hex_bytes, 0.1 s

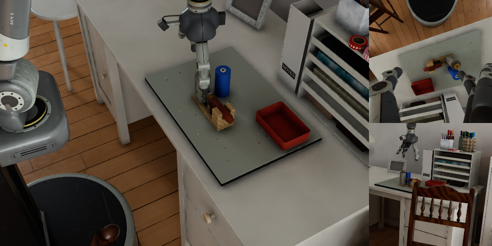R 23 771 933, 0 100 0, -13 0 99, 138, tips 0 -83 176, 30 122 159, 0 79 179, -30 122 159. Base. Camera 1051, -1 73 68, 100 2 0

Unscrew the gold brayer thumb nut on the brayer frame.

7E68C085E7FF8039E830380081B7FE8008008008007CA7FE800800800800800800
